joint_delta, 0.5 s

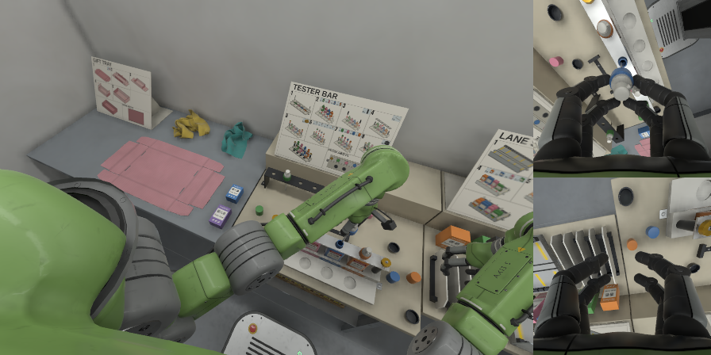R joints 27 -9 66 55 120 148 12, 466 -389 195, 0 1 -100, 14 99 0, 37, tips 18 -26 147, 18 26 147, -18 26 146, -18 -26 147. L joints -36 -7 93 21 51 -136 56, 452 -67 254, 1 0 -100, -86 50 -1, 27, tips 18 20 147, 18 -23 147, -18 -10 143, -18 9 144. Torso joints 806. Base. Camera 102 28 845, 55 24 -80, 40 -92 0

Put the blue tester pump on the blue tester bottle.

R500501500500500500500501t500500500i500500500m500500500r500500500 L501475451538458563457486t500491497i500512497m500500500r500500500 B500500500
